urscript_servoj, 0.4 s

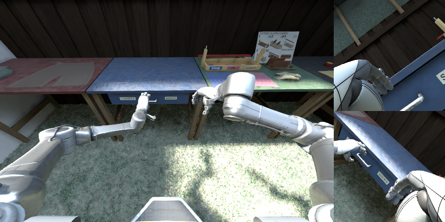R joints 45 57 -40 142 44 -87 59, 549 -165 913, 8 4 -100, 93 34 9, 64, tips 12 11 134, 25 91 135, 7 91 135, -12 92 132. L joints 48 41 -77 87 -37 -58 114, 768 141 760, 74 -2 -68, -68 1 -74, 59, tips 12 -13 134, 25 -89 135, 7 -89 135, -11 -89 131. Torso joints 601. Base. Head 0 45. Camera 136 0 1301, 70 0 -71, 0 -100 0
servoj([0.7825, 1.0016, -0.7018, 2.4705, 0.7766, -1.5155, 1.0281]) # right
rq_move(99) # right
set_thumb([0.012, 0.011, 0.134]) # right
set_index([0.025, 0.091, 0.135]) # right
set_middle([0.007, 0.091, 0.135]) # right
set_ring([-0.012, 0.092, 0.132]) # right
servoj([0.8291, 0.7153, -1.3478, 1.5121, -0.6533, -1.0126, 1.9866]) # left
rq_move(109) # left
set_thumb([0.012, -0.013, 0.134]) # left
set_index([0.025, -0.089, 0.135]) # left
set_middle([0.007, -0.089, 0.135]) # left
set_ring([-0.011, -0.089, 0.131]) # left
set_torso([0.601])
set_base([0.000, 0.000, 0.0000])
set_head([0.0017, 0.7856])

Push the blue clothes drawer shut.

servoj([0.7812, 1.0010, -0.7033, 2.4701, 0.7739, -1.5151, 1.0278]) # right
rq_move(36) # right
set_thumb([0.010, -0.002, 0.134]) # right
set_index([0.025, 0.104, 0.135]) # right
set_middle([0.007, 0.103, 0.135]) # right
set_ring([-0.012, 0.105, 0.132]) # right
servoj([0.8207, 0.8066, -1.3378, 1.7028, -0.5482, -1.0408, 1.8846]) # left
rq_move(97) # left
set_thumb([0.012, -0.011, 0.134]) # left
set_index([0.025, -0.091, 0.135]) # left
set_middle([0.007, -0.091, 0.135]) # left
set_ring([-0.011, -0.091, 0.131]) # left
set_torso([0.602])
set_head([-0.0011, 0.7843])
